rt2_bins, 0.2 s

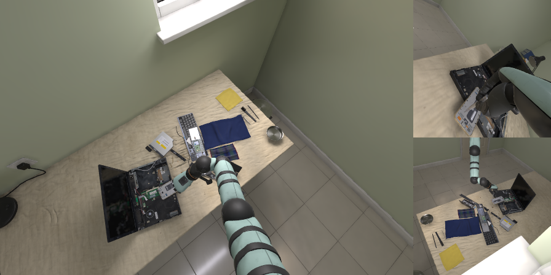R 395 20 881, 20 15 -97, -13 98 12, 0, tips 15 39 123, 21 53 125, 5 51 124, -12 43 55, -28 40 51. Base. Camera 246 -34 1777, 30 -22 -93, -59 -81 0

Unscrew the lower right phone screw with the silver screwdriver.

0 130 124 129 150 155 57 255 128 128 128 128 128 128 128 128 128 128 128 128 128 128 128 128 128 128
